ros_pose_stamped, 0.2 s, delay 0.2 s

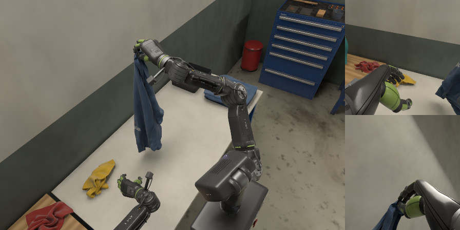R 590 -223 769, 85 -16 -50, 49 -9 87, 1, tips 16 43 122, 21 59 125, 4 58 125, -13 54 122, -28 55 109. L 488 57 265, 51 -57 -65, -83 -53 -17, 56, tips 15 -12 124, 21 -82 125, 4 -82 126, -13 -82 122, -28 -85 109. Base. Camera -52 360 1294, 44 -53 -73, -80 -59 -6
right_pose: {position: {x: 0.5898, y: -0.2234, z: 0.7694}, orientation: {x: 0.664, y: 0.555, z: 0.318, w: 0.386}}
right_gripper: {position: 0.0006}
right_thumb: {thumb_x: 0.0156, thumb_y: 0.0430, thumb_z: 0.1221}
right_index: {index_x: 0.0215, index_y: 0.0587, index_z: 0.1251}
right_middle: {middle_x: 0.0039, middle_y: 0.0585, middle_z: 0.1252}
right_ring: {ring_x: -0.0126, ring_y: 0.0537, ring_z: 0.1216}
right_little: {little_x: -0.0275, little_y: 0.0554, little_z: 0.1092}
left_pose: {position: {x: 0.4881, y: 0.0566, z: 0.2648}, orientation: {x: 0.779, y: -0.466, z: 0.400, w: 0.127}}
left_gripper: {position: 0.0555}
left_thumb: {thumb_x: 0.0149, thumb_y: -0.0116, thumb_z: 0.1244}
left_index: {index_x: 0.0212, index_y: -0.0822, index_z: 0.1254}
left_middle: {middle_x: 0.0039, middle_y: -0.0821, middle_z: 0.1258}
left_ring: {ring_x: -0.0128, ring_y: -0.0824, ring_z: 0.1219}
left_little: {little_x: -0.0280, little_y: -0.0847, little_z: 0.1090}
base: {forward: 0.0000, left: 0.0000, turn_left: 0.000}

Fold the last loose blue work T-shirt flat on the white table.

right_pose: {position: {x: 0.6023, y: -0.2139, z: 0.7701}, orientation: {x: 0.681, y: 0.534, z: 0.306, w: 0.397}}
right_gripper: {position: 0.0000}
right_thumb: {thumb_x: 0.0163, thumb_y: 0.0507, thumb_z: 0.1192}
right_index: {index_x: 0.0209, index_y: 0.0518, index_z: 0.1227}
right_middle: {middle_x: 0.0041, middle_y: 0.0553, middle_z: 0.1238}
right_ring: {ring_x: -0.0126, ring_y: 0.0536, ring_z: 0.1216}
right_little: {little_x: -0.0274, little_y: 0.0559, little_z: 0.1092}
left_pose: {position: {x: 0.4744, y: 0.0132, z: 0.2730}, orientation: {x: 0.786, y: -0.365, z: 0.475, w: 0.152}}
left_gripper: {position: 0.0596}
left_thumb: {thumb_x: 0.0148, thumb_y: -0.0090, thumb_z: 0.1244}
left_index: {index_x: 0.0212, index_y: -0.0836, index_z: 0.1254}
left_middle: {middle_x: 0.0039, middle_y: -0.0844, middle_z: 0.1258}
left_ring: {ring_x: -0.0128, ring_y: -0.0852, ring_z: 0.1219}
left_little: {little_x: -0.0277, little_y: -0.0867, little_z: 0.1090}
